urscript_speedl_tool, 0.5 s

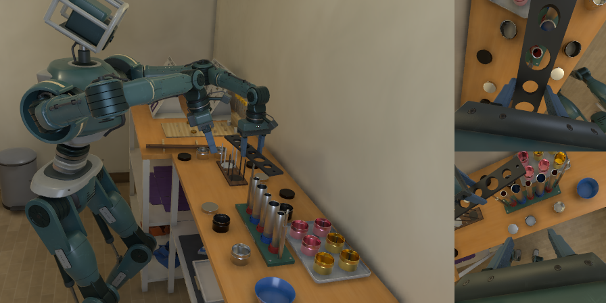R -1 510 1164, 35 94 4, 15 -1 -99, 70. L 142 601 1331, 1 100 1, -90 1 -44, 55. Base. Camera 830, 4 41 91, 100 -9 0

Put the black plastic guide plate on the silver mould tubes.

speedl(in_tool([0.000, 0.000, 0.000, 0.00, 0.00, 0.00]), a=5) # right
rq_move(93) # right
speedl(in_tool([0.000, 0.000, 0.000, 0.00, 0.00, 0.00]), a=5) # left
rq_move(150) # left
set_base([0.083, -0.043, -0.193])
